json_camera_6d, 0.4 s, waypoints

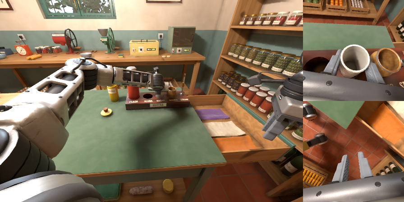R 335 88 320, 2 83 55, 59 -45 66, 22. L 54 -73 718, 14 8 99, 98 11 -15, 48. Base. Head 35 34. Camera 1235, 0 -82 -57
{"right": {"position": [0.335, 0.088, 0.320], "rotation": [-0.804, -0.318, 0.502, 0.594, -0.453, 0.665], "gripper": 0.022}, "left": {"position": [0.054, -0.073, 0.718], "rotation": [0.123, -0.991, 0.057, 0.982, 0.113, -0.152], "gripper": 0.048}, "base": [0.000, 0.000, 0.000], "head": [0.619, 0.601]}

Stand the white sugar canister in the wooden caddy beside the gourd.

{"right": {"position": [0.335, 0.088, 0.320], "rotation": [-0.804, -0.318, 0.502, 0.594, -0.453, 0.665], "gripper": 0.022}, "left": {"position": [0.054, -0.064, 0.723], "rotation": [0.123, -0.991, 0.057, 0.982, 0.113, -0.152], "gripper": 0.043}, "base": [0.000, 0.000, 0.000], "head": [0.619, 0.601]}
